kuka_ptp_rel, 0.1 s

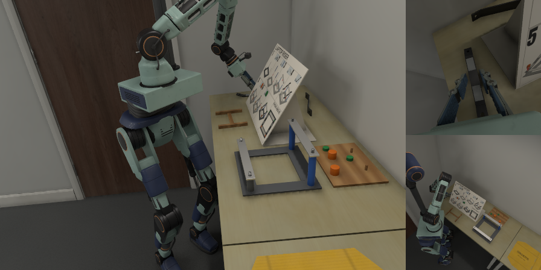R joints -64 56 40 119 -107 59 -34, 95 505 30, 45 37 -81, 61 -79 -2, 37. Torso joints 383. Base. Camera 1054 -613 566, -70 55 -46, 66 75 -11

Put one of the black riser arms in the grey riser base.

PTP_REL {A1 0.03, A2 0.11, A3 -0.09, A4 -0.07, A5 -0.11, A6 -0.06, A7 -0.01}
